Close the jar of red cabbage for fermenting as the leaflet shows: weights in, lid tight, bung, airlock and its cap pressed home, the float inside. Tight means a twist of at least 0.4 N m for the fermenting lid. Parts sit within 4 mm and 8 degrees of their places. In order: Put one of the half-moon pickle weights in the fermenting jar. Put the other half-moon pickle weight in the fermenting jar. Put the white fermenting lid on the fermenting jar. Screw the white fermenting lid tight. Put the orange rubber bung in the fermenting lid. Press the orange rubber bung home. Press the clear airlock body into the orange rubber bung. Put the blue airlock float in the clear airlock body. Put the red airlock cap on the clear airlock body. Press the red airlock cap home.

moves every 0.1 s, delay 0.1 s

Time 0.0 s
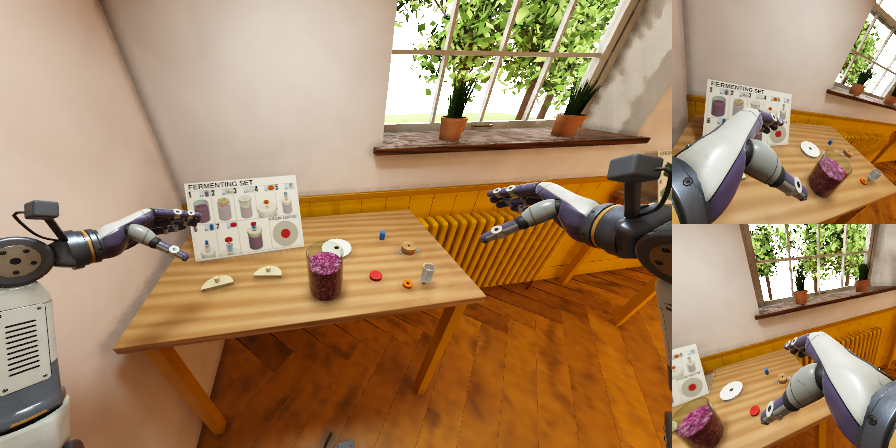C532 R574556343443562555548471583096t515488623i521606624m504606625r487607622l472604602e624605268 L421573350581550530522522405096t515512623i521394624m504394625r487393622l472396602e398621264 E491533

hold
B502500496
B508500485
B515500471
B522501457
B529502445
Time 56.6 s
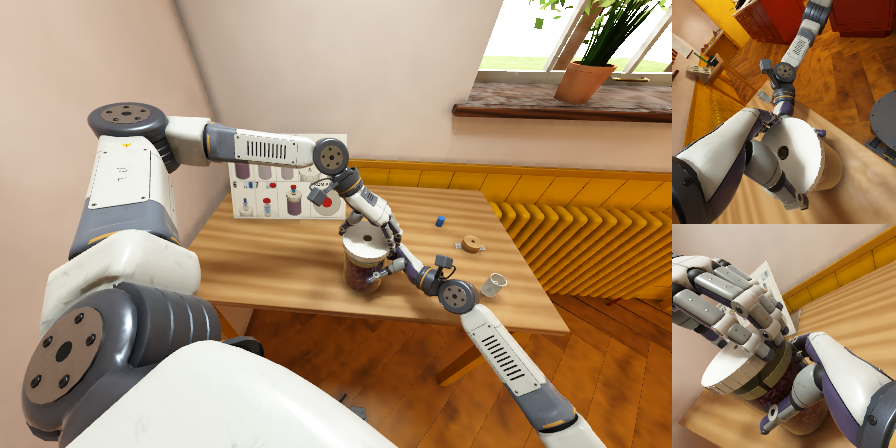C544 R524625342406531514515499599096t515480617i521606624m504605625r487603622l472602604e595620235 L520605341500600500411500545096t515521618i521391623m504391624r488395622l472398603e421544342 E536544

L498501501500553501500
L499501501500555501500e546499514
L499500501501555501500
L499500501501555501500e547496508
L499500501501554501500
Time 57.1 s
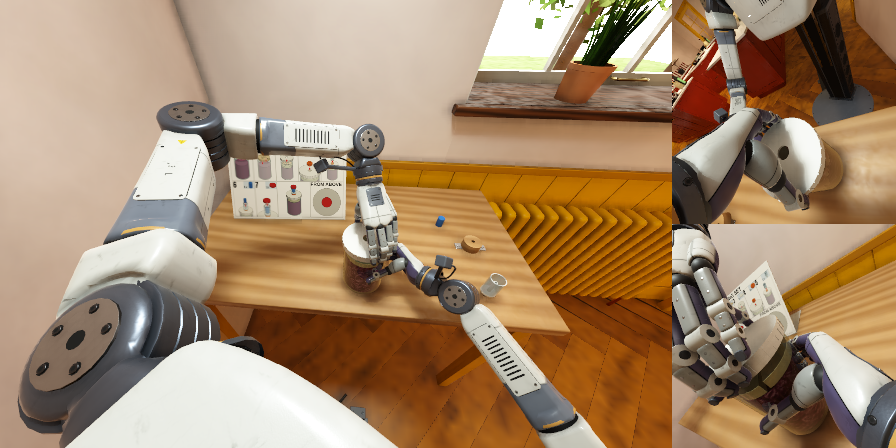C544 R523625342406531514515499599096t515480617i521606624m504605625r487603621l472602604e595620235 L519605341501600499485501599096t516521618i521391623m504391624r488395622l472398603e441545349 E536544

L499500502501554501500e543497503
L499500502501546501500t496495501r500502501
L499500501501527501500
hold
Rt502511504 Lt495494502r501501500
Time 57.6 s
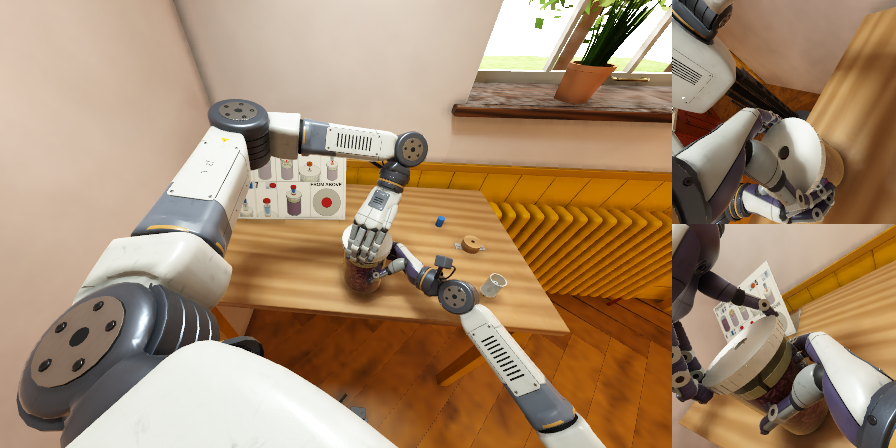C544 R523626342406531514515499599096t515480617i521606624m504605625r487603621l472602604e595620235 L518605342500600498560501580096t517521618i521391623m504392624r488395622l472398603e458545351 E536544

hold
L500500500502502500500t500496502i499505501m500501500
L500500500502508500500t500499500i500501500m500501500r500500501
L500500501502513500500t502502499i500498499m500498499r500498499l500498499e508495499
L500500501501515500500t499504498i500496498m500496498r500496498l500496497
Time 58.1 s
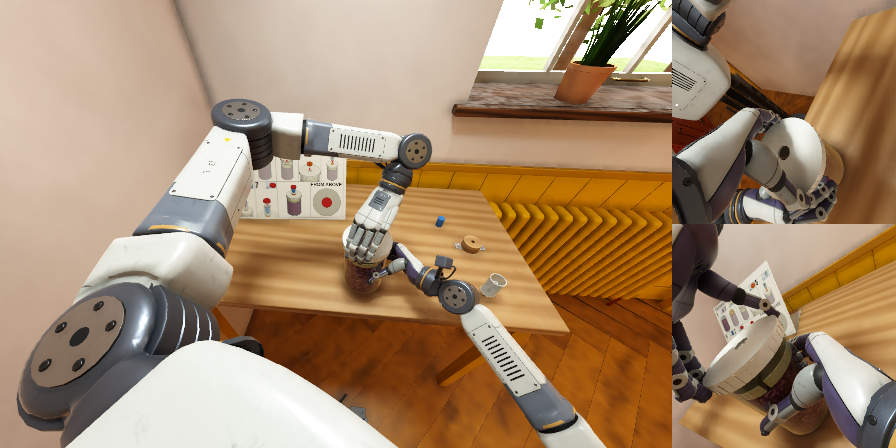C544 R524626342406531514515499599096t515479617i521607624m504605625r487603621l472602604e595620235 L519605342500600499567501574096t518522618i521391622m504392624r488395623l472398603e460545351 E536544

L500500501501514500500t502507496i500489493m500492495r500488493l500489492
L500500501500514500500t496511490i500486490m500486491r500486491l499485488e509491498
L500500501500509500500t495507493i500489492e508486497
L502500501500497500500t496504497i500495496r499492494
L502501502500481499500t502503498r499494496l500497496
